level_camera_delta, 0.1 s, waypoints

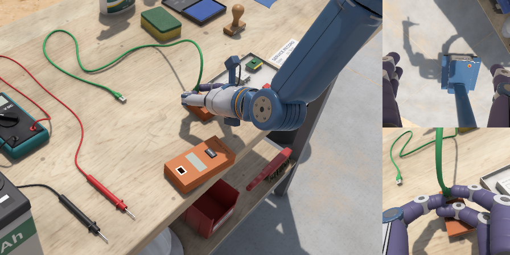R 70 624 681, -52 52 67, 84 21 49, 0, tips 0 -10 131, 12 13 134, -12 -7 125. L 79 448 -8, 0 100 0, -7 0 100, 126, tips 0 75 145, 12 -74 147, -12 -74 147. Camera 663, 7 73 68, 100 -10 0

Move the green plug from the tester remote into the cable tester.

R500495500507498510500t500522482i500470475m500497500 L498501501500500500500
